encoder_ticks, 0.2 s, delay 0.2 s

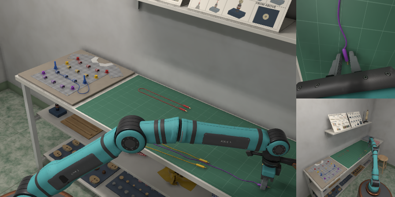R joints 43 44 49 0 86 15, 799 -678 14, 0 1 -100, 85 53 0, 22. Base. Camera -240 -1155 1054, 54 65 -53, 78 -62 4
2533,2553,2606,2051,3031,2223,22,0,0,2048

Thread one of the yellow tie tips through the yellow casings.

2529,2532,2603,2047,3052,2136,30,0,0,2048
